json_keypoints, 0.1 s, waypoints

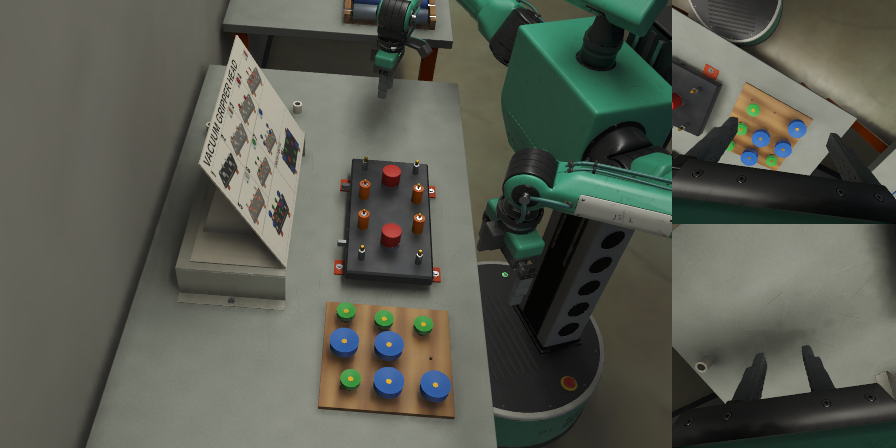R 349 -363 104, 1 1 -100, 61 79 1, 44. L 424 380 264, 0 0 -100, 0 100 0, 110. Base. Camera 945 1016 1151, -23 -65 -72, -96 28 5
{"right": {"points": [348.4, -363.5, 224.3, 330.0, -388.3, 104.0, 368.8, -337.5, 104.7]}, "left": {"points": [424.5, 380.5, 384.4, 424.3, 445.3, 264.3, 424.4, 315.3, 264.5]}, "base": [0.0, 0.0, 0.000]}

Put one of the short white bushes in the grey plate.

{"right": {"points": [304.7, -455.0, 208.4, 284.5, -480.8, 88.6, 323.5, -430.1, 88.2]}, "left": {"points": [424.6, 380.9, 384.1, 424.4, 445.9, 264.0, 424.5, 315.9, 264.1]}, "base": [0.0, -0.1, 0.000]}
